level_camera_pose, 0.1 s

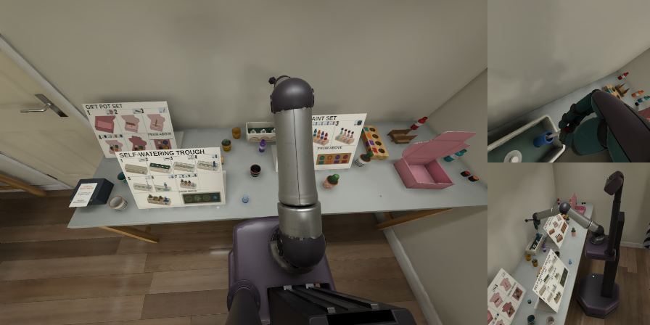R 253 603 724, 0 100 2, 83 -1 55, 1, tips 14 37 124, 24 53 126, 6 54 125, -10 42 58, -21 40 53. Base. Camera 1589, 0 84 55, 100 0 0
R563651431500600502583499555001t500500500i500500500m500500500r500500500l500500500 B500500500

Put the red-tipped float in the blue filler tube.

R563660431500600502583499555000t501508497i499495498m500496498
